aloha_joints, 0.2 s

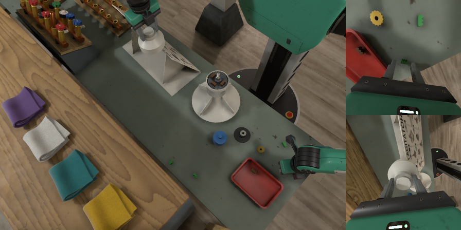R joints 112 68 -99 125 -76 94 -28, 446 -311 363, -1 1 -100, -100 8 1, 51. L joints 81 72 -121 122 -116 59 108, 385 370 40, -1 -1 -100, -77 64 0, 42. Torso joints 661. Camera 757 266 1076, -19 -35 -92, -72 68 -11
[1.408, 1.265, -2.113, 2.132, -2.028, 1.023, 1.887, 0.38, 1.949, 1.181, -1.730, 2.186, -1.335, 1.643, -0.491, 0.47, 0.661]

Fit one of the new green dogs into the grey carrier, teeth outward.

[1.395, 1.261, -2.118, 2.120, -2.037, 1.008, 1.861, 0.38, 1.949, 1.180, -1.730, 2.185, -1.335, 1.644, -0.491, 0.38, 0.661]
